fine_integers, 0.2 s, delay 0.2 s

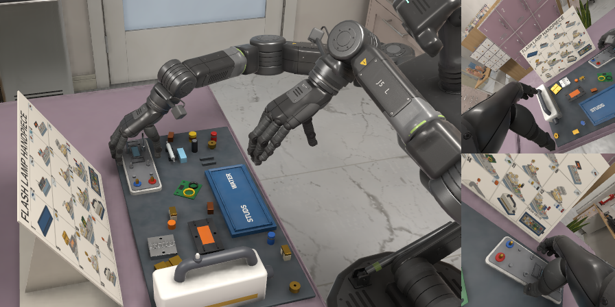R 717 -322 47, 0 0 -100, 100 -4 0, 79, tips 15 1 125, 21 95 126, 4 95 126, -12 97 122, -28 96 107. L 518 60 303, 0 0 -100, -100 0 0, 96, tips 15 12 123, 21 -106 124, 4 -106 125, -13 -107 122, -28 -104 102. Camera 922 867 950, -28 -75 -60, -94 33 3
71708,-32220,4699,-22619,-21770,62,7883,1516,114,12502,2109,9462,12562,400,9532,12552,-1242,9653,12166,-2789,9562,10677,51768,6035,30300,22212,-22198,-48,9600,1510,1200,12309,2107,-10567,12423,400,-10622,12529,-1252,-10688,12155,-2813,-10439,10221

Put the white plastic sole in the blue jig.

71716,-32190,1979,-22620,-21776,68,8363,1525,-261,12435,2105,9618,12513,400,9635,12551,-1247,9633,12168,-2819,9712,10655,51744,6025,30333,22212,-22198,-29,9600,1510,1200,12309,2107,-10567,12423,400,-10622,12529,-1252,-10688,12155,-2813,-10439,10221
